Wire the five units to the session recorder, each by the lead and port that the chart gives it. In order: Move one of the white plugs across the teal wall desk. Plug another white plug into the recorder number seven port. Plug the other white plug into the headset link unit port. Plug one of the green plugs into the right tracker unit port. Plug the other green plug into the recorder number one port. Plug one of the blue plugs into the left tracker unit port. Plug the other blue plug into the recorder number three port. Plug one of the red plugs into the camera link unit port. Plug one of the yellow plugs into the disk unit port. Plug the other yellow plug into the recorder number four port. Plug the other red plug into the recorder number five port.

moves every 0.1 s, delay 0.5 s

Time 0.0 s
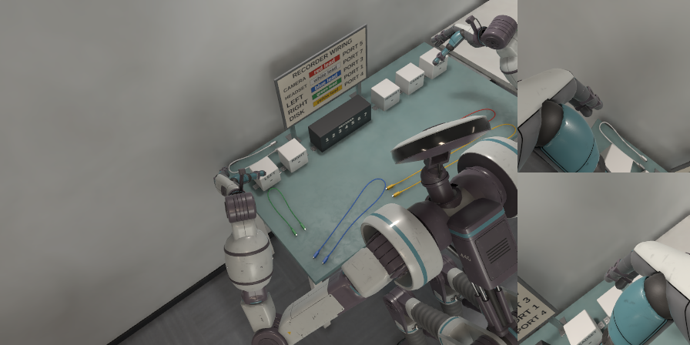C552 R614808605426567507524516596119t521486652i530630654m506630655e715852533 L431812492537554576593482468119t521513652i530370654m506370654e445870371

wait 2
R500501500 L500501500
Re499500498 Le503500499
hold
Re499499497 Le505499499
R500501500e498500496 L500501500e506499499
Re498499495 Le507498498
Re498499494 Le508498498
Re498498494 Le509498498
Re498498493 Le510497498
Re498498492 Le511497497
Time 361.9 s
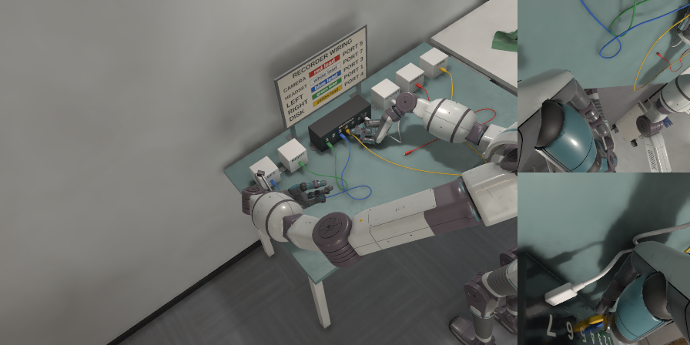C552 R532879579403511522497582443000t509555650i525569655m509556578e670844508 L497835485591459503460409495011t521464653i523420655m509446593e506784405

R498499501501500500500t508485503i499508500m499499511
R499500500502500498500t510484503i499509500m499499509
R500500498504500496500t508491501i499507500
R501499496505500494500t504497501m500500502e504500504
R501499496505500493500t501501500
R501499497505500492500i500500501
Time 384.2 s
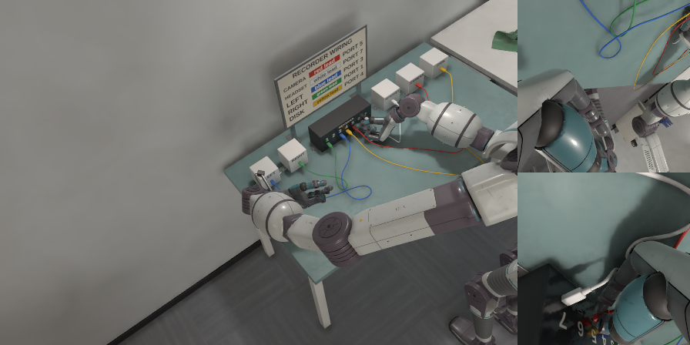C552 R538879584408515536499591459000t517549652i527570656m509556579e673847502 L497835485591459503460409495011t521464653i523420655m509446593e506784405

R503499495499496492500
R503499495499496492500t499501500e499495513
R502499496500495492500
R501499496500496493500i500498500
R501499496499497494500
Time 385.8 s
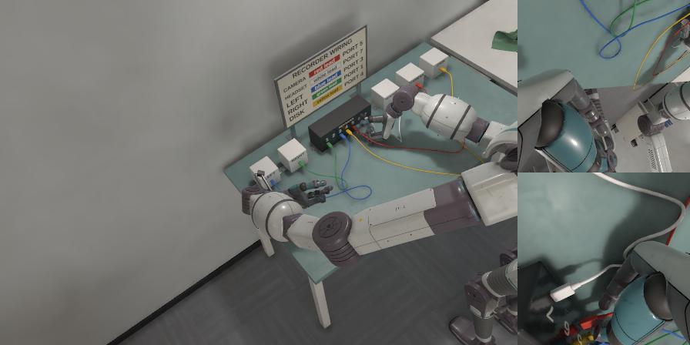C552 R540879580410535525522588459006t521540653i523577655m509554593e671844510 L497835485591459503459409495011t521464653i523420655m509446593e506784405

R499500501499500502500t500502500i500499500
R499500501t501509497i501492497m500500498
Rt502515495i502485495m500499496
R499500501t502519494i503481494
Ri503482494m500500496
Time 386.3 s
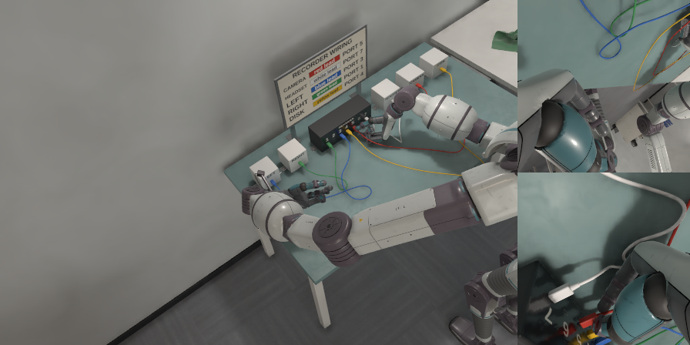C552 R539879579408531524518588456000t521546654i524572655m509554593e672844509 L497835485591459503459409495011t521464653i523420655m509446593e506784405

R499500501499500500500t503517494m500500496
Rm500500496
Rt504516494m500500496
Rt505519493i504480492m500500496
R500501503t505522492i504477491m500500496
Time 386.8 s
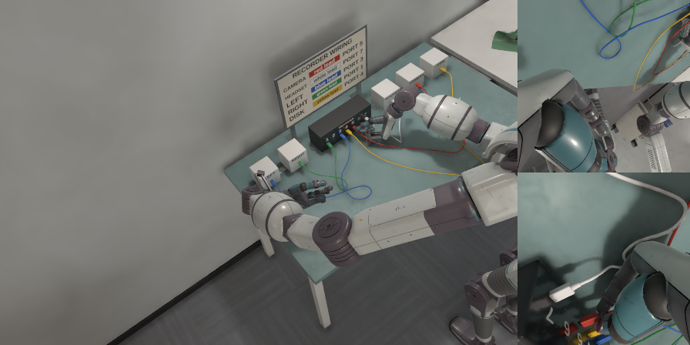C552 R539879579408530524517588456000t519549653i524570655m509553590e672845508 L497835485591459503459409495011t521464653i523420655m509446593e506784405

R500500504t505523491m500500497
R499500505i503478491m500501497
R498499506
R498498507500500501500
R497497508499500502500m500501499
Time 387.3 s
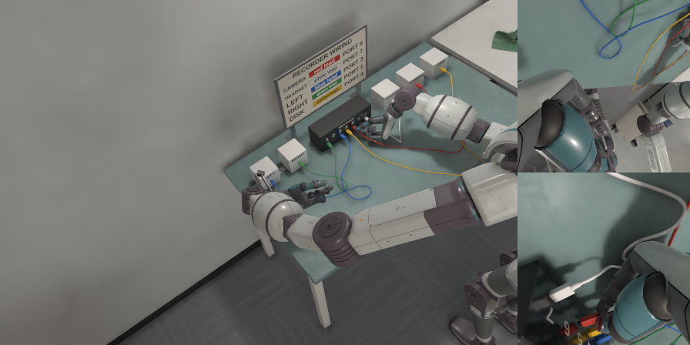C552 R539879579408530524517588455000t518550653i526569655m509554583e672844509 L497835485591459503459409495011t521464653i523420655m509446593e506784405

R495498508499500502500
R494498508499500502500
R495498507499500503500
R494497507
R494497506500501502500
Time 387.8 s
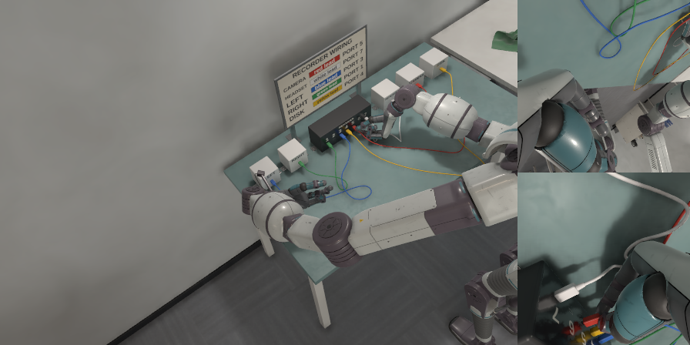C552 R540879581407530523517588455000t516551652i524568655m509555579e671844510 L497835484591459503460409495011t521464653i523420655m509446593e506784405

hold
hold
R495500503t508518493
R497502500t508516494i504478491
R498503498t507515495i503480492
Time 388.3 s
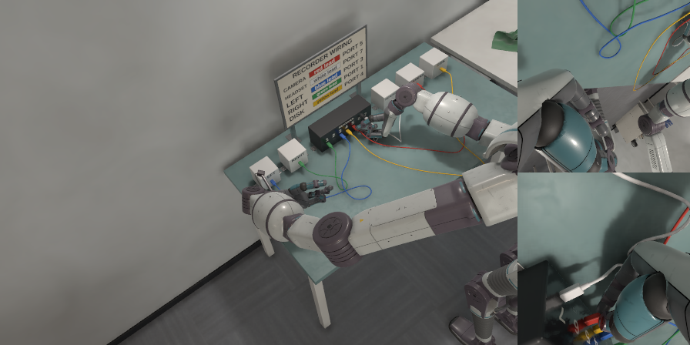C552 R540878582407528522515587453000t516553651i524570655m509555579e671844510 L497834485591459503460409494011t521464653i523420655m509446593e506784405

R500503497t507515495
Rt507515495i503482493
Rt507512496i503486495
Rt506508498i501491497
Rt505504499i500495498m500500501
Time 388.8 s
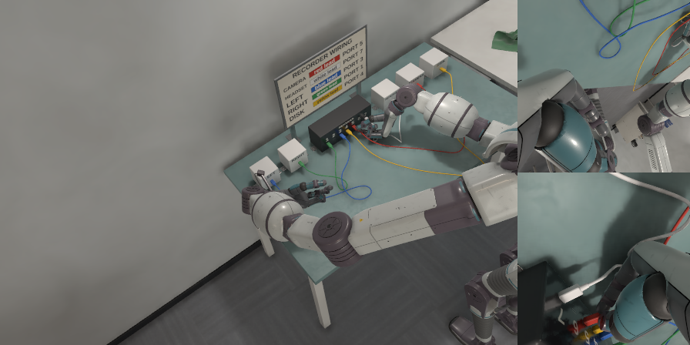C552 R540879582406527523514587453000t516553652i524569655m509555579e672844509 L497835485591459503460409495011t521464653i523420655m509446593e506784405

Rt505504499m500500502
R499499500t505500500i500500499m500499503
R498499501t505492500i499507500m500499508
R499498501t505487501i499511501
R500498501t504487501i498511501
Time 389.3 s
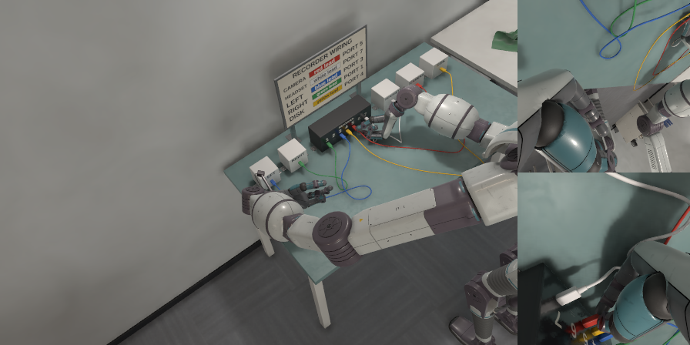C552 R540879581406527523513587453000t516551652i525568655m509555579e672845509 L497835485591459503459409495011t521464653i523420655m509446593e506784405

R502498501i499507500m500500503
R504499502t500497500m500500503
R506499502i500501500
R507499500i500499500m500500503
R511498499i500499500
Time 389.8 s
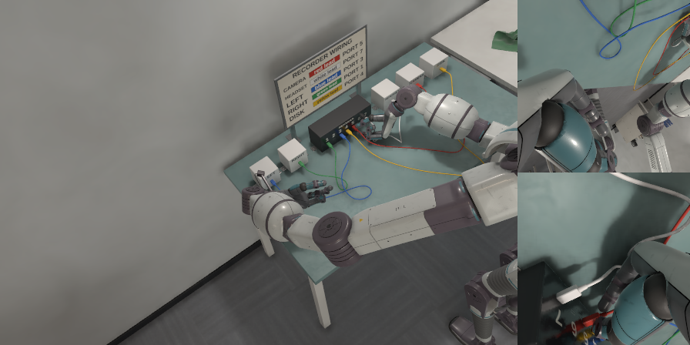C552 R539879581406527523513587453005t521540653i524576655m509554587e672844509 L497835485591459503459409495011t521464653i523420655m509446593e506784405

R515496499m500500502e515504500
R519491499
R520485497501499500500t500501500
R521481494503499497500
R521479490506498494500
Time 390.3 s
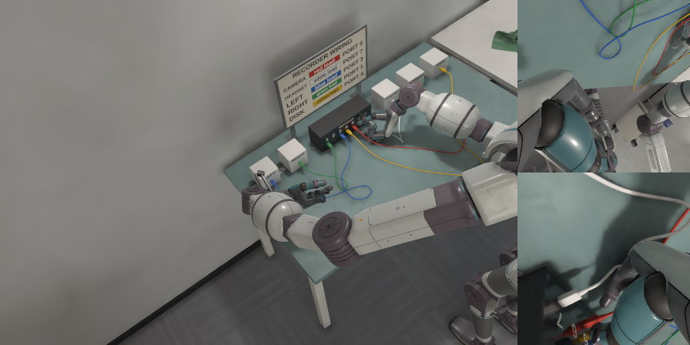C552 R542878582406527523513587453012t521535653i523580655m509554591e673845509 L497835485591459503459409495011t521464653i523420655m509446593e506784405

R520477487509497491500
R520477485511497489500e508503495
R520478483512497487500e502504490
R519478482513496487500e501503492
R518478483513496487500e503502497
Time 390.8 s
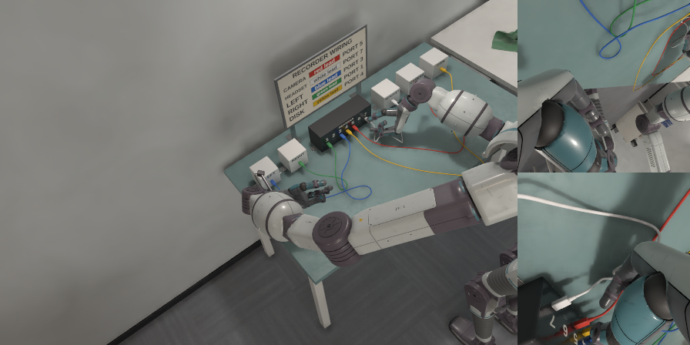C552 R553871580407529523517588456011t521536653i523580655m509554592e682847507 L497835485591459503459409495011t521464653i523420655m509446593e506784405

R517480484512497488500e503500500
R513485488509498491500
R508490493506499494500
R503496497
hold
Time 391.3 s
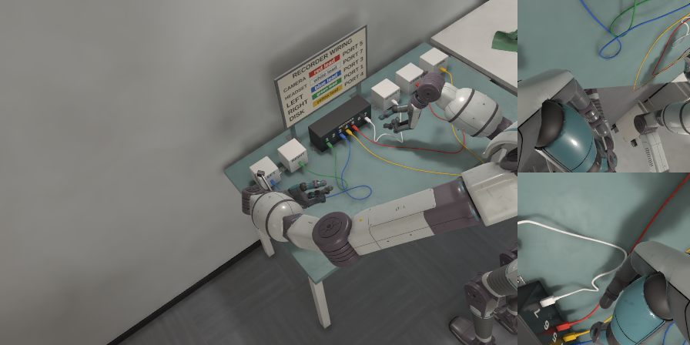C552 R565859571414543526538590477011t521536653i523580655m509554592e687849505 L497835485591459503459409495011t521464653i523420655m509446593e506784405

hold
hold
R504497498t500497500i500502500
R508494495t500494500i499505500
R513489492t500491500i499509500
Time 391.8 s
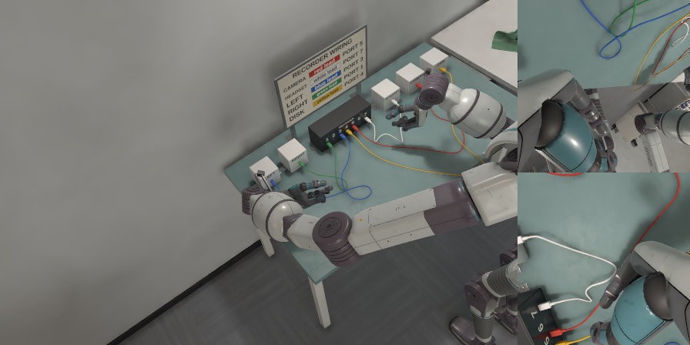C552 R570854567419550529549586488011t521536653i523580655m509554592e689849505 L497835485591459503459409495011t521464653i523420655m509446593e506784405

R518485490t500490500i499510500
R521482489t500489500i499511500
R523481489
R523481488500499499500
R523481488e508503493
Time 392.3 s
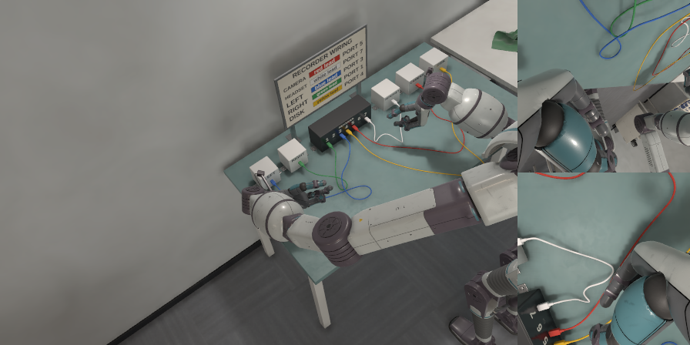C552 R572852565419550529549586488016t521532653i523584655m509554593e690850504 L497835485591459503459409495011t521464653i523420655m509446593e506784405

R523481488
R523482488500500500500
R522482489
R520483490
R515487492
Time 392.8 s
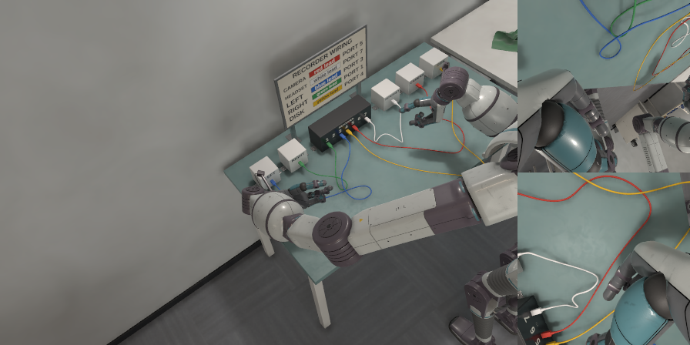C552 R584842559419550529549586488035t521520653i522596655m509554593e696851502 L497835485591459503459409495011t521464653i523420655m509446593e506784405

R509492495
R504497498
hold
hold
hold
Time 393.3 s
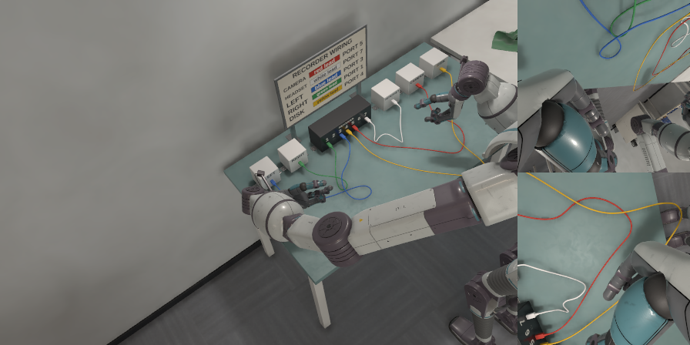C552 R596833553419550529549586488035t521520653i521596655m509554593e700852498 L497835485591459503459409495011t521464653i523420655m509446593e506784405

hold
hold
hold
hold
hold
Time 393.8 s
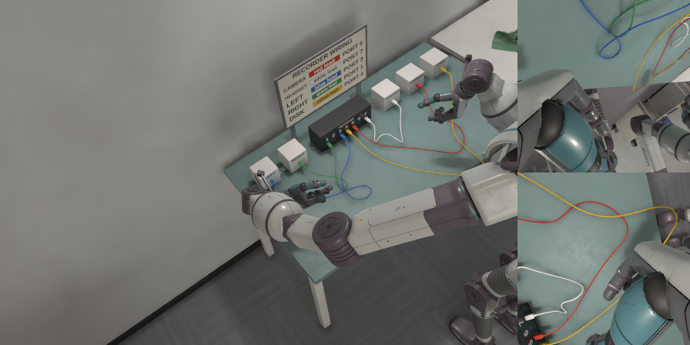C552 R598832552419550529549586488035t521520653i521596655m509554593e701852497 L497835485591459503459409495011t521464653i523420655m509446593e506784405

hold
hold
hold
hold
hold
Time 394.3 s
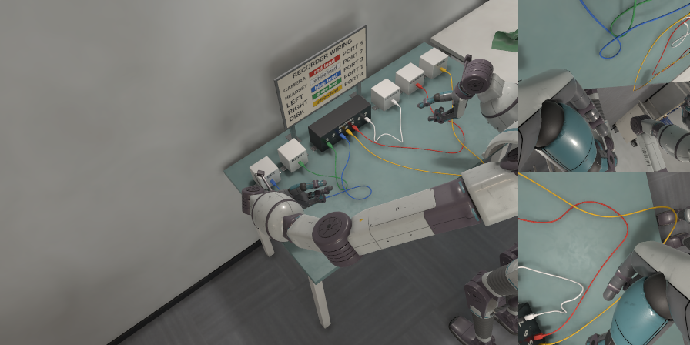C552 R598831552419550529549586488035t521520653i521596655m509554593e701852498 L497835485591459503459409495011t521464653i523420655m509446593e506784405

done
